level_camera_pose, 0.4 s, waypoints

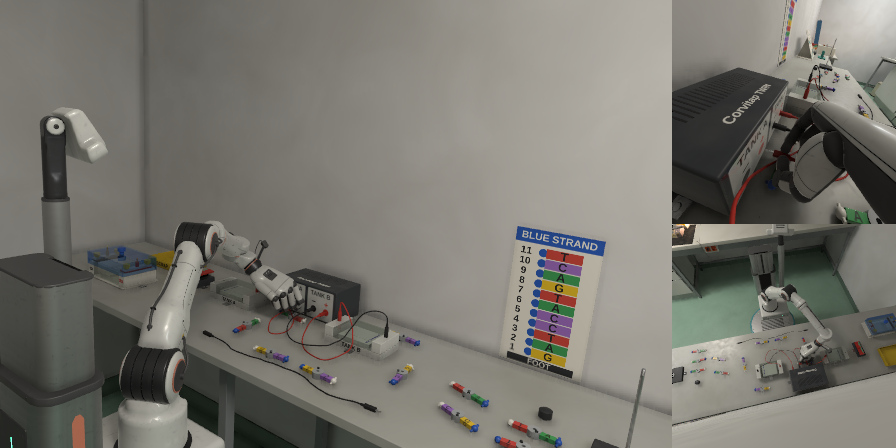R -111 691 1738, 32 90 28, 80 -10 -60, 0, tips 24 51 155, 26 78 157, 10 64 89, -14 61 79, -31 59 72. Base. Camera 720, 1 21 98, 100 -7 0
R472673685532590528580490440000t500500500i500500500m500500500r500500500l500500500 B500500500

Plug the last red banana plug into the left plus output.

R473673686t501506498i501494497l501499501
